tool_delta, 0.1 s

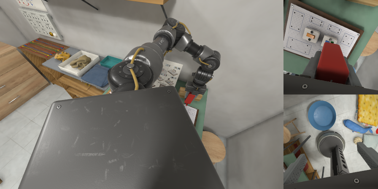R 325 276 -423, 0 100 0, -50 0 -87, 110. L 331 598 441, 0 100 0, 95 0 -30, 42. Base. Head 80 52. Camera 821, 0 79 61, 100 0 0

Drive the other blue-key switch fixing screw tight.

R500500500 L500499505500500500490 B500500500
